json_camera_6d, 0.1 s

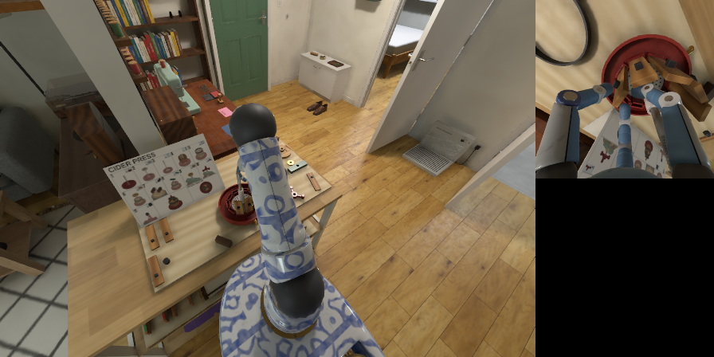R -83 5 918, -1 64 77, -60 61 -52, 30, tips 0 -28 147, 17 10 147, -18 11 147. Base. Camera 854, 0 -66 -75
{"arm": {"position": [-0.083, 0.005, 0.918], "rotation": [0.797, 0.466, -0.383, -0.604, 0.607, -0.517], "gripper": 0.030, "thumb": [0.000, -0.028, 0.147], "index": [0.017, 0.010, 0.147], "middle": [-0.018, 0.011, 0.147]}, "base": [0.000, 0.000, 0.000]}

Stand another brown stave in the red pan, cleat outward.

{"arm": {"position": [-0.083, 0.005, 0.918], "rotation": [0.797, 0.466, -0.383, -0.603, 0.607, -0.516], "gripper": 0.029, "thumb": [0.000, -0.027, 0.146], "index": [0.016, 0.010, 0.147], "middle": [-0.018, 0.011, 0.146]}, "base": [0.000, 0.000, 0.000]}
